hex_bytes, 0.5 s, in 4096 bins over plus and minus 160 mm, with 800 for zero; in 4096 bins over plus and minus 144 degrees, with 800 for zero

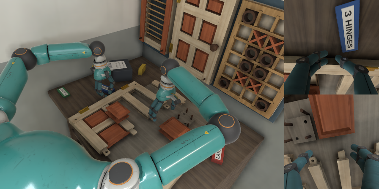R 134 677 682, 1 100 -1, -81 0 -59, 98, tips 0 -59 146, 12 57 147, -12 57 147. L -136 706 830, 16 98 -15, 69 0 73, 18, tips 0 18 146, 12 -17 147, -12 -17 146. Base. Camera 742, 4 65 76, 100 -6 0

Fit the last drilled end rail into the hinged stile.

78C7C9983800800800381800800800800800800800800800800800800800800800DAD800800800800800800800800800800800800
